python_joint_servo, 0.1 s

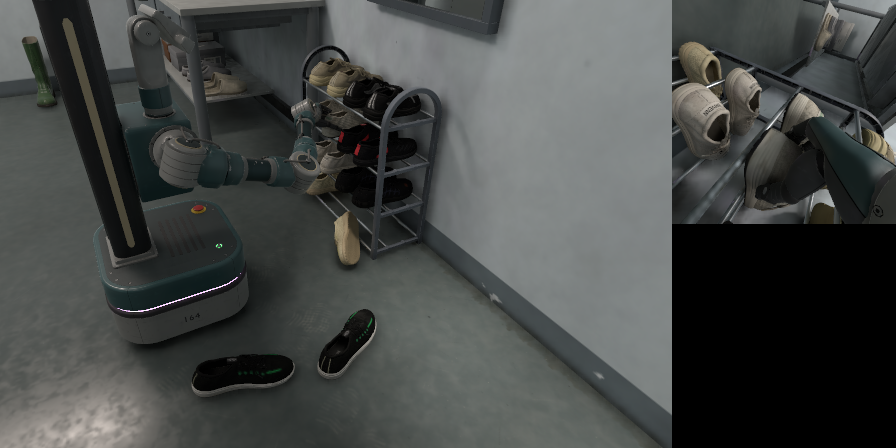R joints 68 -2 -67 71 29 -45 -47, 698 236 392, 91 -1 -41, -5 99 -15, 64, tips 26 0 124, 22 82 129, 4 76 125, -13 71 122, -27 75 109. Torso joints 52. Base. Camera -106 -1195 1057, 41 71 -57, 87 -49 2
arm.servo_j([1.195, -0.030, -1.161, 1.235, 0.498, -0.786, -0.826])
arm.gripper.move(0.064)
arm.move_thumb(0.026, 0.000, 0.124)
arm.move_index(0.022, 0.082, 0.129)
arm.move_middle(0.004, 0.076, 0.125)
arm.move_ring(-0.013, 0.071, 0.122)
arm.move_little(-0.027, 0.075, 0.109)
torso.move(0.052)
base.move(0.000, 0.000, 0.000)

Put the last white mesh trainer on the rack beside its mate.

arm.servo_j([1.204, -0.025, -1.186, 1.220, 0.526, -0.771, -0.813])
arm.gripper.move(0.050)
arm.move_thumb(0.020, 0.035, 0.122)
arm.move_index(0.022, 0.071, 0.128)
arm.move_middle(0.004, 0.065, 0.121)
arm.move_ring(-0.012, 0.059, 0.119)
arm.move_little(-0.027, 0.076, 0.109)
